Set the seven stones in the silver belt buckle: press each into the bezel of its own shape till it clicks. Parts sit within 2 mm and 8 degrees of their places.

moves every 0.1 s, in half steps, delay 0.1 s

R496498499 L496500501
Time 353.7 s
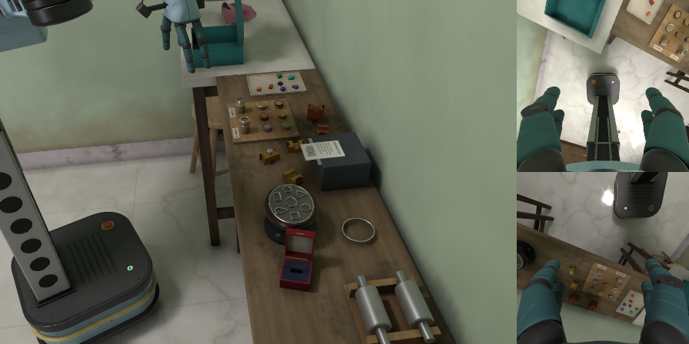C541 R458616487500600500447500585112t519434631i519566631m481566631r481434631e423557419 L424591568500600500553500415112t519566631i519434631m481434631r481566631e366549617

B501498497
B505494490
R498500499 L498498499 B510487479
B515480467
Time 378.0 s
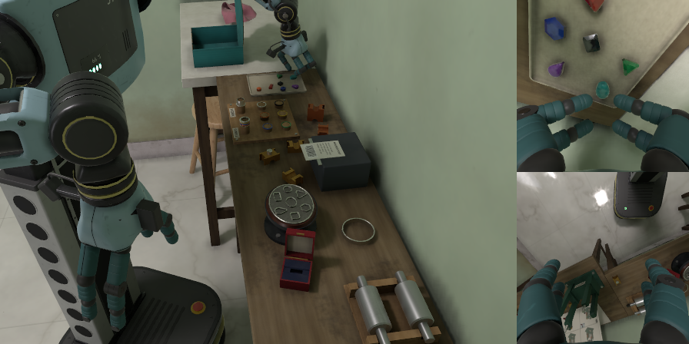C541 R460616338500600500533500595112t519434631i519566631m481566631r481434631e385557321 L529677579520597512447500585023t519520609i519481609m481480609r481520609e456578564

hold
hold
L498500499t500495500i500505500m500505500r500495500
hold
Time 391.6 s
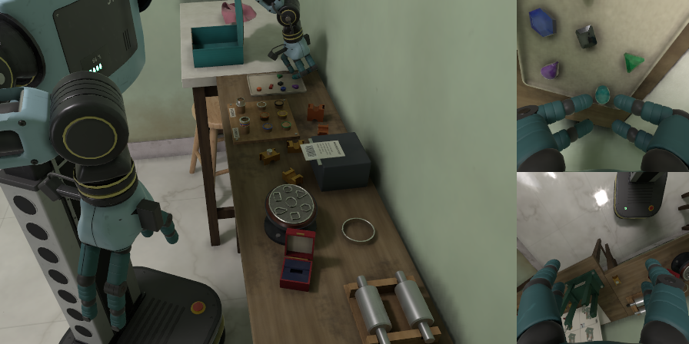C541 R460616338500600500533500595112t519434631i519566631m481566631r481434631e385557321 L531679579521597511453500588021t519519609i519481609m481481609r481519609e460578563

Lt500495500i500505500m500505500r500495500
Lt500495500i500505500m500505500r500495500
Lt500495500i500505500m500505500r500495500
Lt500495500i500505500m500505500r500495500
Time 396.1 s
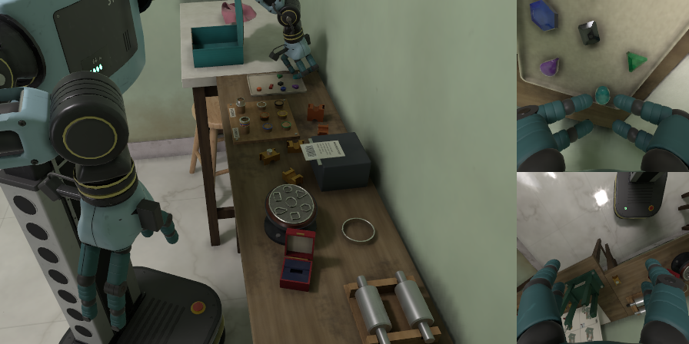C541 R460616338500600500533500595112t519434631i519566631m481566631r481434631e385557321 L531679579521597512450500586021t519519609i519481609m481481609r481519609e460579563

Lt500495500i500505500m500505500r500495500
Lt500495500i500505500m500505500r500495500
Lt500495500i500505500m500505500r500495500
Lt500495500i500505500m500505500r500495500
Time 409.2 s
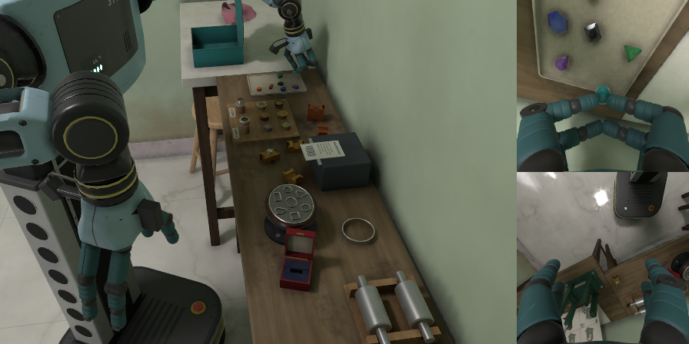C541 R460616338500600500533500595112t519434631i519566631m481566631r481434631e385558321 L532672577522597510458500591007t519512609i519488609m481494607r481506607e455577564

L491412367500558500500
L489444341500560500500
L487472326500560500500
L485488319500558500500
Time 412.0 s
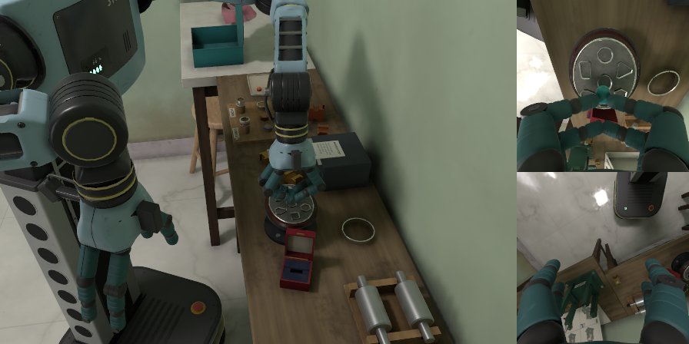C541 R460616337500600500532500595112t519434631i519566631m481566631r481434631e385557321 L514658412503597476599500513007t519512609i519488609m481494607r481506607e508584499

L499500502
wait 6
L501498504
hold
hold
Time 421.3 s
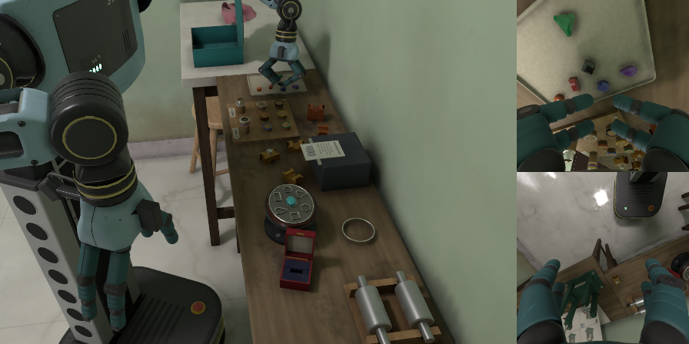C541 R460616338500600500533500595112t519434631i519566631m481566631r481434631e385558321 L514675553492597477594500466021t519518609i519482610m481482609r481518609e456577564

hold
hold
hold
L496498499
L497498497
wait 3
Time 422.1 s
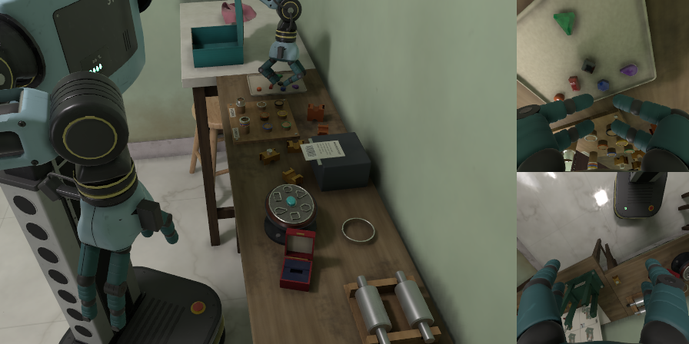C541 R460616338500600500533500595112t519434631i519566631m481566631r481434631e385558321 L514675553492597477594500466021t519518609i519482610m481482609r481518609e456577564

L500506500500496500500
L500512500500492500500
L500518500500490500500
L498520499500490500500
L498522499
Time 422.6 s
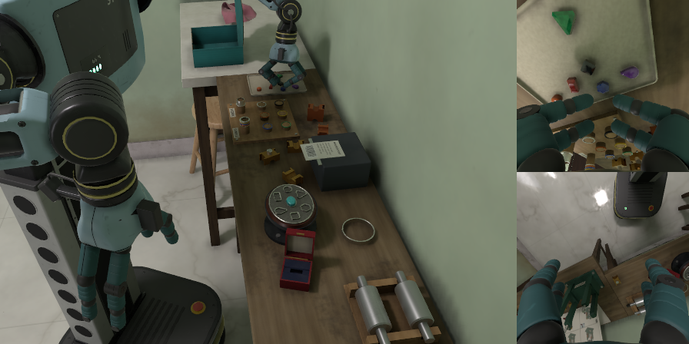C541 R460616338500600500533500595112t519434631i519566631m481566631r481434631e385558321 L514676553492597477595500469021t519518609i519482610m481482609r481518609e457578564

L498520499
L498514499
hold
hold
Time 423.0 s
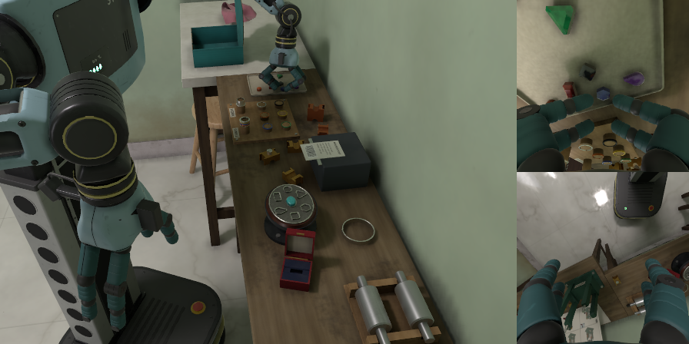C541 R460616338500600500533500595112t519434631i519566631m481566631r481434631e385558321 L514679553493597476596500472021t519518609i519482610m481482609r481518609e459578563

Lt500495499i500506499m500505500r500495500
Lt500495499
Lt500495500
Lt500495500i500505500m500505500r500495500
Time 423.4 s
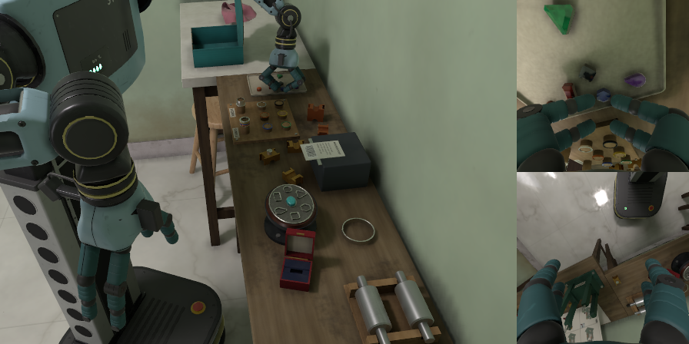C541 R460616338500600500533500595112t519434631i519566631m481566631r481434631e385558321 L514680553493597476596500472014t519515609i519485609m481484609r481515609e459578563

Lt500496500i500505500m500505500r500495500
Lt500495500m500505500r500495500
Lt500495500i500505500m500505500r500495500
Lt500501500i500500499m500505500r500495500
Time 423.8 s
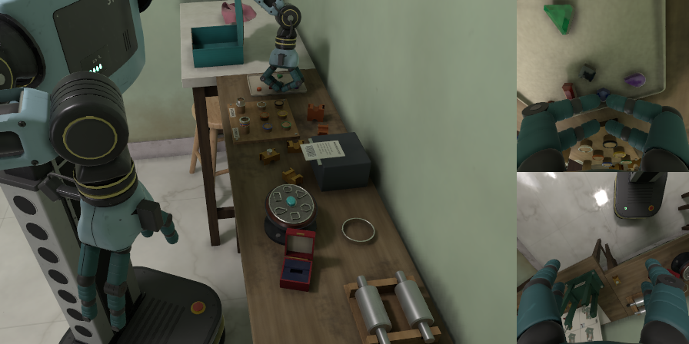C541 R460616338500600500533500595112t519434631i519566631m481566631r481434631e385558321 L514680553493597476596500472006t519511609i519489609m481490609r481510609e459578563

Lt500501499i500500499m500505500r500495500
Lt500497498i500504497m500501499r500499499
Lt500495498i500505497m500502497r500498497
hold
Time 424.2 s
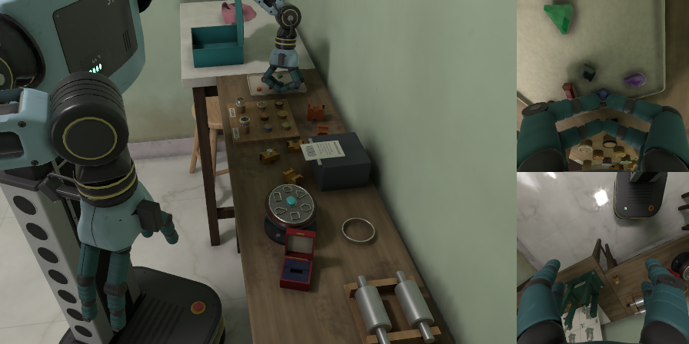C541 R460616338500600500533500595112t519434631i519566631m481566631r481434631e385558321 L514680553493597476596500472005t519511609i519489609m481493609r481507609e459578563

Lt500495497i500507496m500503497r500497497
hold
Li500508494m500504497r500496497
Lt500494496i500509494
hold
L498494499m500505497r500495497
L497484501t500494495i500510493
L499464496
L498440487500498500500e457498509
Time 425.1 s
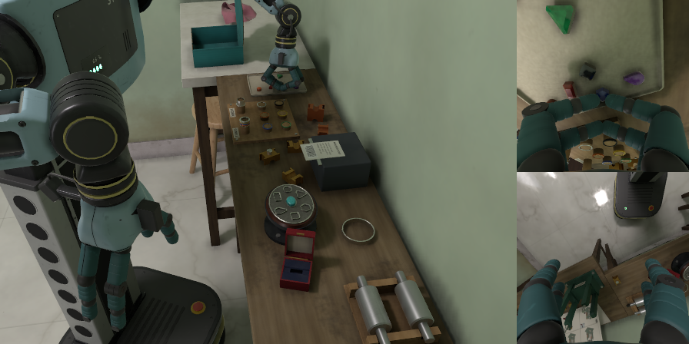C541 R460616338500600500533500595112t519434631i519566631m481566631r481434631e385558321 L514679553493597477596500472005t519510609i519489610m481494607r481506607e458578563

L501414465500494500500t500494496m500505496r500495496
L501392437500490500500
L506392403500488500500
L509414370500486500500
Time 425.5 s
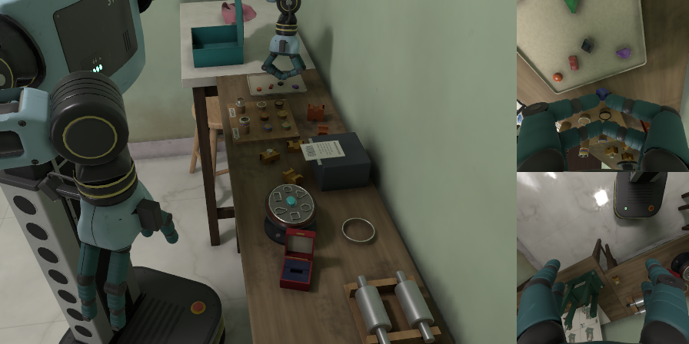C541 R459616338500600500533500595112t519434631i519566631m481566631r481434631e385558321 L515665547494597476597500475005t519510609i519489610m481494607r481506607e451577565

L512444342500486500500
L513472325497486501500
L513488317497486501500
L514496315497486501500
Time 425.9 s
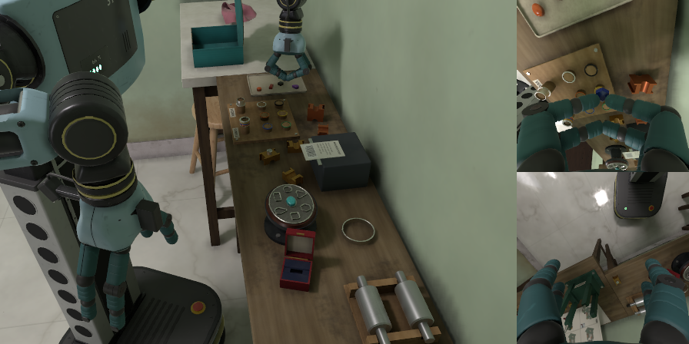C541 R459616337500600500533500595112t519434631i519566631m481566631r481434631e385558321 L517656523496597477598500482005t519510609i519489610m481494607r481506607e452576565

L514498315498486499500
L512498315498486499500
L510498314498486499500e624510437
L506500315498486499500
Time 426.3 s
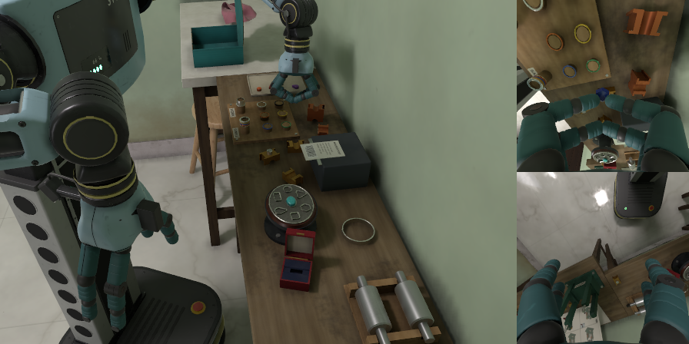C541 R460616338500600500533500595112t519434631i519566631m481566631r481434631e385558321 L520656494497597477599500490005t519510609i519489610m481494607r481506607e468578560

L506498315498486499500
L501498315498486499500
L499498315498486499500
L497500314498486499500e602508363
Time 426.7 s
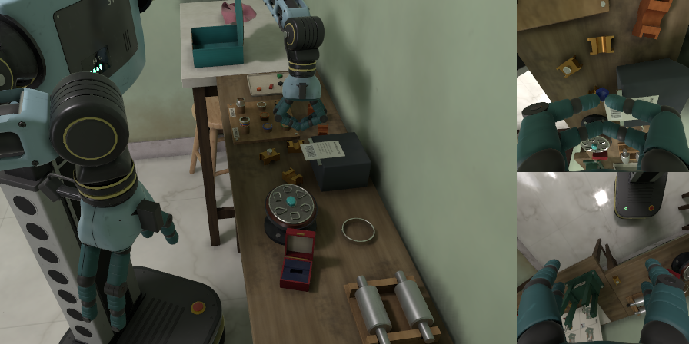C541 R460616337500600500533500595112t519434631i519566631m481566631r481434631e385558321 L521656465499597477600500497005t519510609i519489610m481494607r481506607e488579546

L497500314498484499500
L497500314498484499500
L499498317498486499500
L496498324498486499500
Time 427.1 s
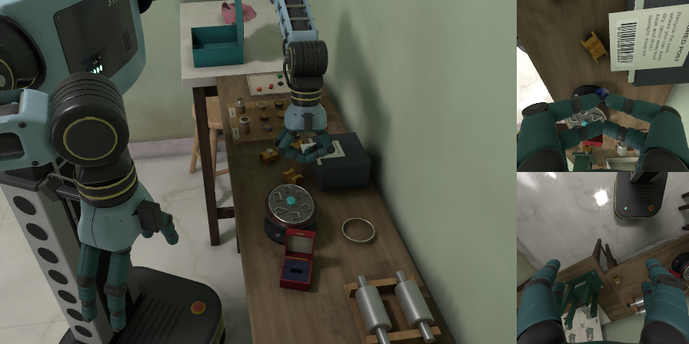C541 R460616337500600500533500595112t519434631i519566631m481566631r481434631e385558321 L521656436501597477600501506005t519510609i519489610m481494607r481506607e503581523

L496502345496488499500
L496510377497490497500
L498520415497492497500
L498528455
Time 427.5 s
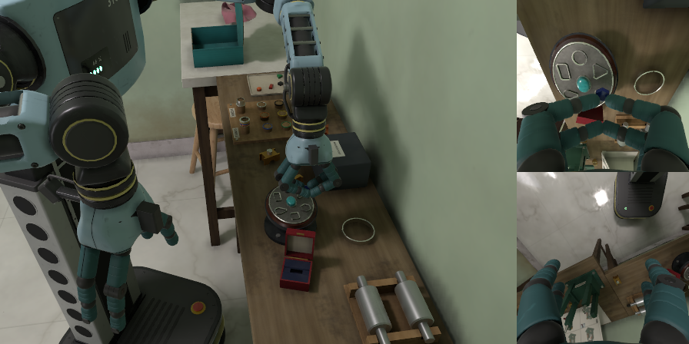C541 R460616337500600500533500595112t519434631i519566631m481566631r481434631e385558321 L521657412502597477599500512005t519510609i519489610m481494607r481506607e508584500

L497528482498498499500
L499520496
hold
hold
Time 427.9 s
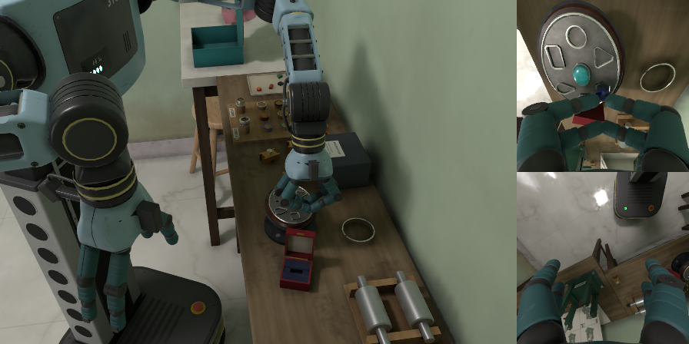C541 R460616337500600500533500595112t519434631i519566631m481566631r481434631e385558321 L521661408503597476599500513005t519510609i519489610m481494607r481506607e507586494

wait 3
L499498504
hold
Lt500495497i500511492
hold
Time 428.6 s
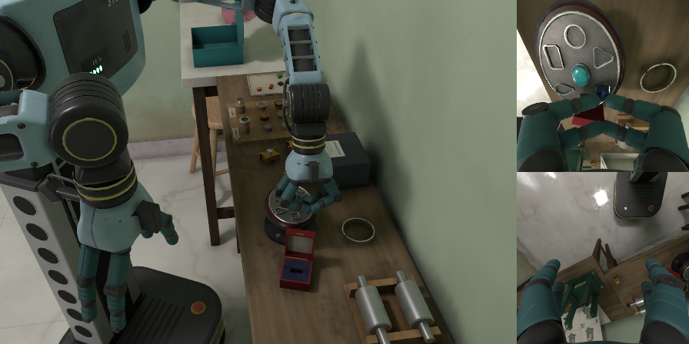C541 R460616337500600500533500595112t519434631i519566631m481566631r481434631e385558321 L521661408503597476599500513005t519510609i519489610m481494607r481506607e507587494

hold
hold
hold
L499500504
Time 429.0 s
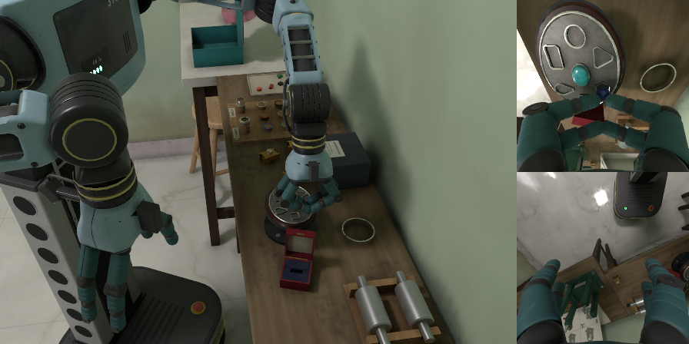C541 R460616337500600500533500595112t519434631i519566631m481566631r481434631e385558321 L521661408503597476599500513005t519510610i519489610m481494607r481506607e507587494

L501500504
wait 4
L499500504
L499504504
L499506504
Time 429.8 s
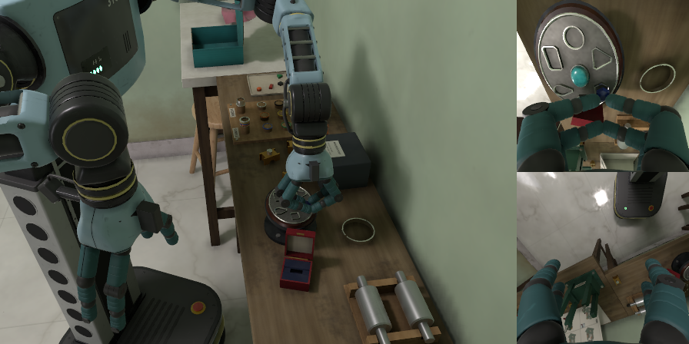C541 R460616337500600500533500595112t519434631i519566631m481566631r481434631e385558321 L522662408503597476599500513005t519510610i519489610m481494607r481506607e507587494

L497508503
L497508501
L497506501
L499506502
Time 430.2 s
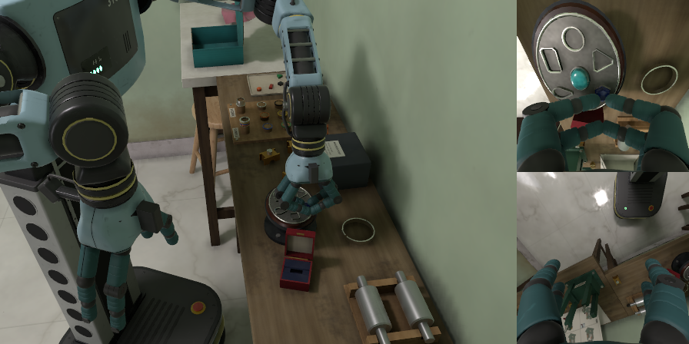C541 R459616337500600500533500595112t519434631i519566631m481566631r481434631e385558321 L521663408503597476599500513005t519510610i519489610m481494607r481506607e507587494

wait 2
L501508504
L501512504
L501516504
L501518504
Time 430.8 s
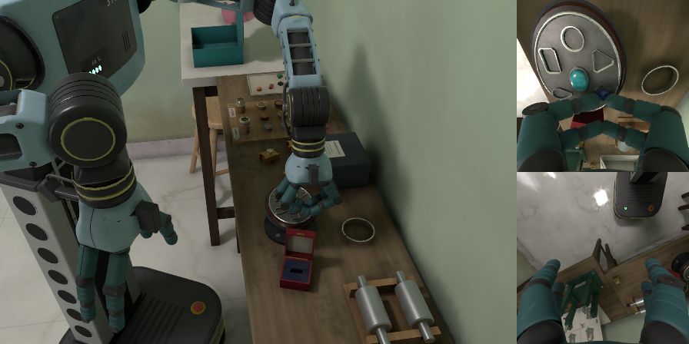C541 R459616337500600500533500595112t519434631i519566631m481566631r481434631e385558321 L521663408503597476599500513005t519511609i519489609m481494607r481506607e507588494

L501522504
L501524504
Lt500493497i500509495
hold
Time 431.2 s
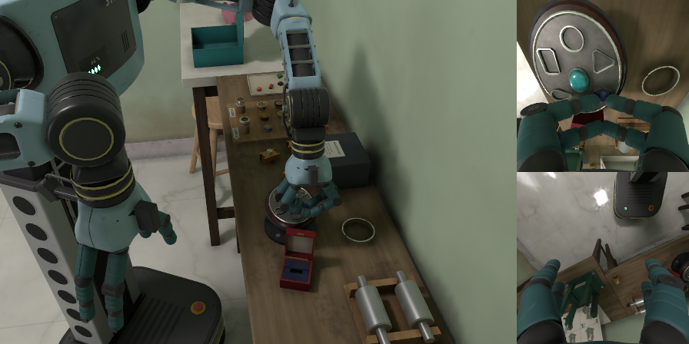C541 R459616337500600500533500595112t519434631i519566631m481566631r481434631e385558321 L521664408503597476599500513006t519511608i519489608m481494607r481506607e507588493

L501516504
L499508504
L499502504
L499496504
L499492504
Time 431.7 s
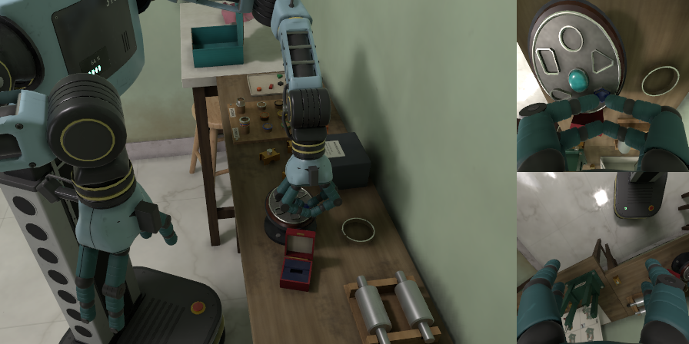C541 R459616337500600500533500595112t519434631i519566631m481566631r481434631e385558321 L521664408503597477599500513006t519510608i519488608m481494607r481506607e507588493

L499490504
hold
Lt500494495i500511493
hold
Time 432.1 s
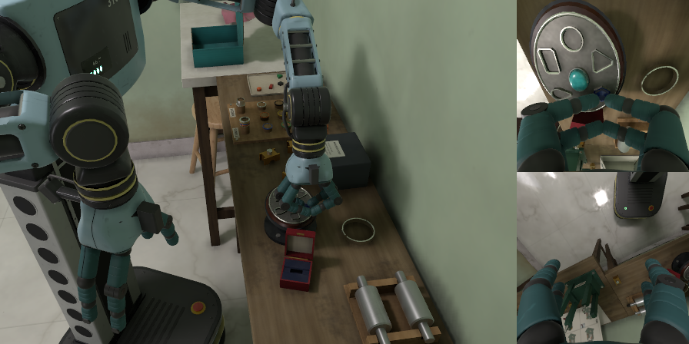C541 R460616337500600500533500595112t519434631i519566631m481566631r481434631e385558321 L521664408503597476599500513005t519510610i519488610m481494607r481506607e507588494

hold
Lt500497497i500506496m500502498r500498498
Lt500499500i500500499m500501500r500501500
Lt500502500i500498500m500498500r500502500
Lt500505500i500495500m500496500r500504500
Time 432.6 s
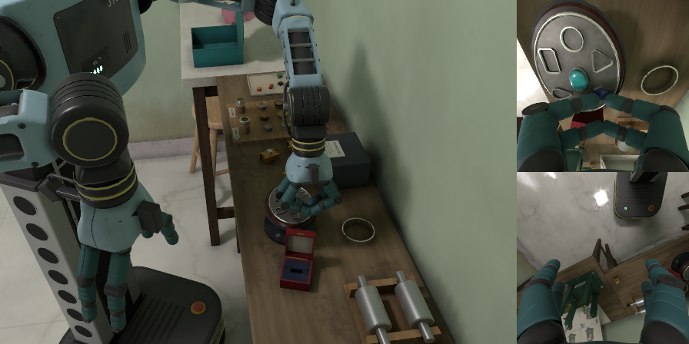C541 R460616337500600500533500595112t519434631i519566631m481566631r481434631e385558321 L521663408503597475599500513005t519510610i519488611m481494607r481506607e507588494

Lt500508499i500492499m500491500r500508500
Li500496499m500492501r500508501
Lm500493501r500507501
Lt500501500m500496501r500504501
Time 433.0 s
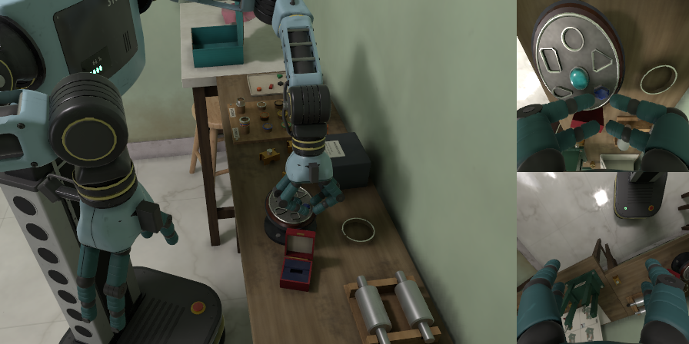C541 R460616337500600500533500595112t519434631i519566631m481566631r481434631e385558321 L522663408503597476599500513018t519516609i519482610m481487608r481513608e507587494

hold
hold
L496478505e503480503
L497458516t500501500i500499500m500498501r500502501e505472516
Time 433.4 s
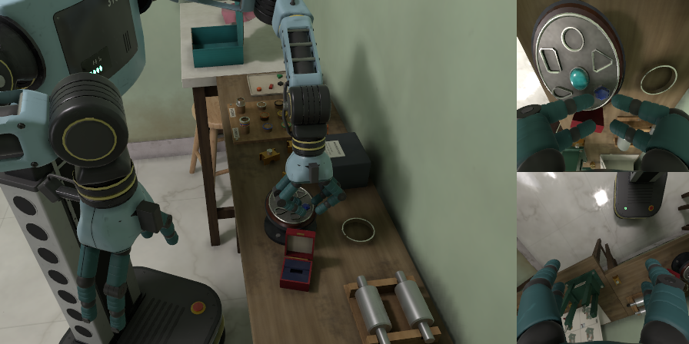C541 R460616337500600500533500595112t519434631i519566631m481566631r481434631e385558321 L521663408503597476599500513019t519517609i519482610m481484609r481516609e507588494

L498454556
L500466603
L500484647m500499500r500501500
L501494673
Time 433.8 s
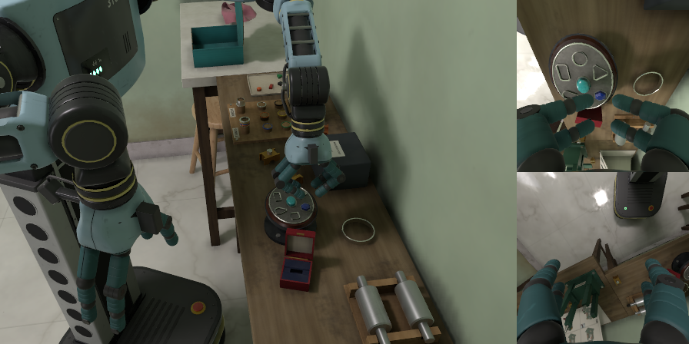C541 R460616337500600500533500595112t519434631i519566631m481566631r481434631e385559321 L521657417504597476599500513020t519518609i519482610m481482609r481518609e508583501

L499498685
L498500687
L498500687e420484649
L498502688
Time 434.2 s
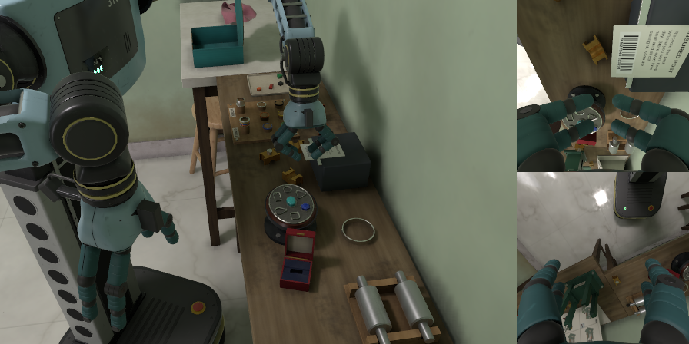C541 R460616337500600500533500595112t519434631i519566631m481566631r481434631e385559321 L522656445504597475599500513020t519518609i519482610m481482609r481518609e502581527

L491500689
L483500688
L473500687
L463502686502502501500
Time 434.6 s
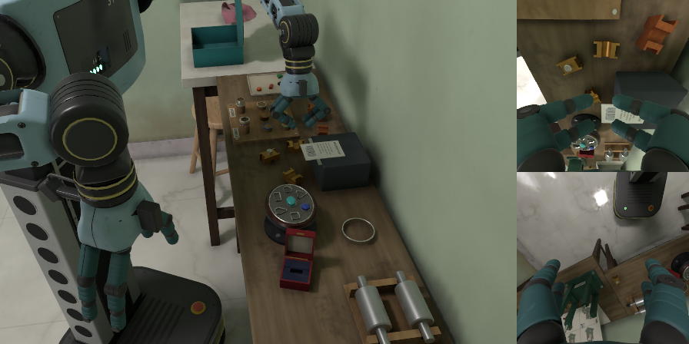C541 R460616337500600500533500595112t519434631i519566631m481566631r481434631e385558321 L521656474504597475599500513020t519518609i519482610m481482609r481518609e485579549

L453502684
L445502682e338490557
L441500681
L437500679
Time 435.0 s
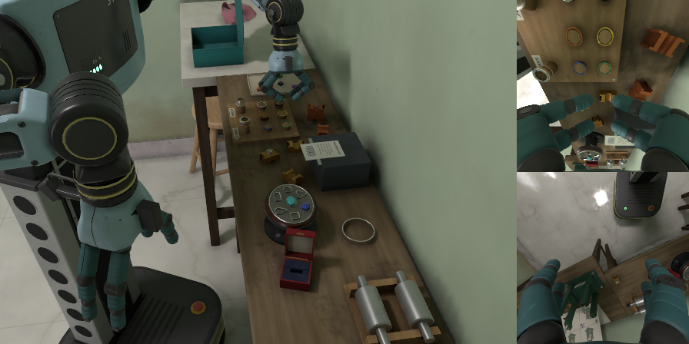C541 R460616338500600500533500595112t519434631i519566631m481566631r481434631e385558321 L514656503504597475599500513020t519518609i519482610m481482609r481518609e460577563

L437502679
L438506678e377490502
L442526672e404496496
L448548660e438502497
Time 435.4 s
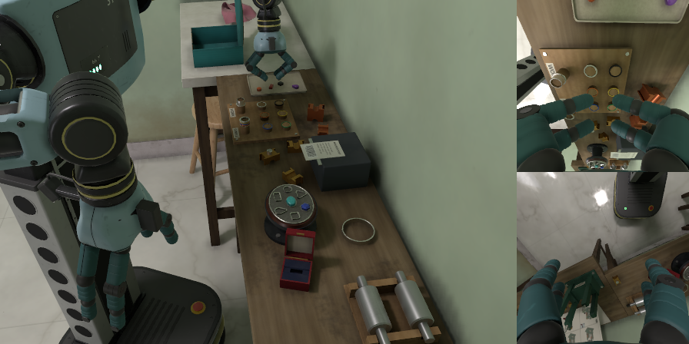C541 R459616338500600500533500595112t519434631i519566631m481566631r481434631e385558321 L505656531503597475599500512020t519518609i519482610m481482609r481518609e437575566

L460576628e479506500
Re499494502 L472588592e508512501
L484582556e527514502
L492564531e527512502
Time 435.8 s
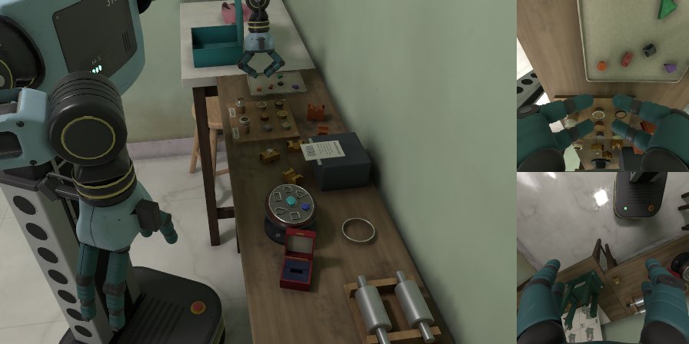C541 R459616338500600500533500595112t519434631i519566631m481566631r481434631e385558321 L499668550503597475599500512020t519518609i519482610m481482609r481518609e431576565

L495538515e516510501
L496518505e508504501
hold
hold
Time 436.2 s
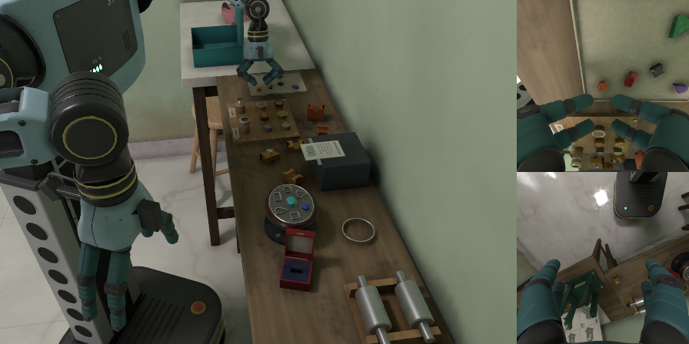C541 R460616338500600500533500595112t519434631i519566631m481566631r481434631e385557321 L498674553503597475599500512020t519518609i519482610m481482609r481518609e434578565

hold
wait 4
L499500497
hold
hold
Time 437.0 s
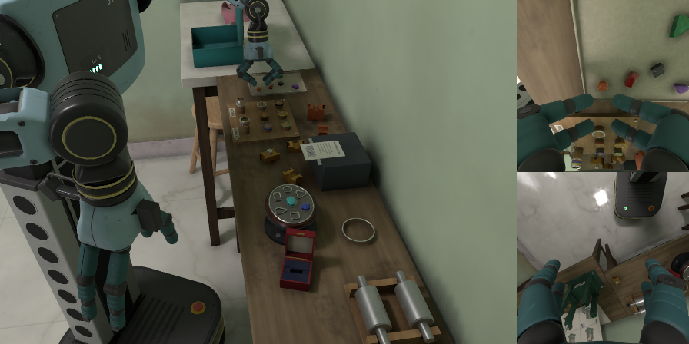C541 R459616338500600500533500595112t519434631i519566631m481566631r481434631e385557321 L498674553503597476599500512020t519518609i519482610m481482609r481518609e434577565

hold
hold
L498510499
L498520499
L498528499
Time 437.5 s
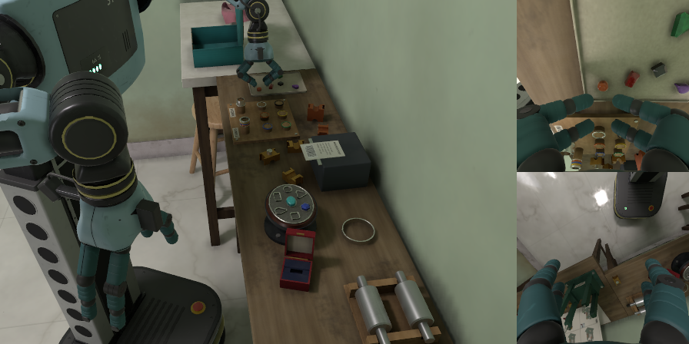C541 R459616338500600500533500595112t519434631i519566631m481566631r481434631e385557321 L498675553503597476599500512020t519518609i519482610m481482609r481518609e434577566

L500528500
L497520501
hold
hold
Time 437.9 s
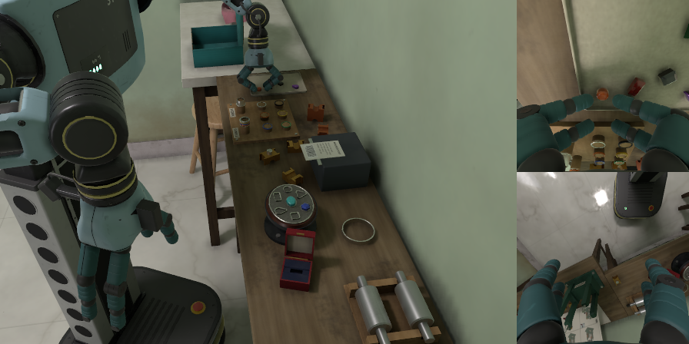C541 R460616338500600500533500595112t519434631i519566631m481566631r481434631e385557321 L498679553503597476599500512020t519518609i519482610m481482609r481518609e437578566

Lt500495500i500506500m500505500r500495500
hold
Lt500495500m500505500r500495500
Lt500495500i500506500m500505500r500495500
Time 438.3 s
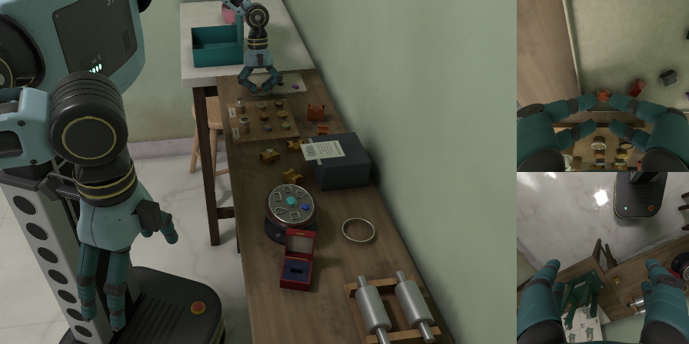C541 R459616338500600500533500595112t519434631i519566631m481566631r481434631e385557321 L498680553503597476599500512012t519514609i519486610m481485609r481515609e437578566

Lt500495500i500506500m500505500r500495500
Lt500495500m500505500r500495500
Lm500505500r500495500
L498500499500502500500t500500499i500501499m500505500r500495500
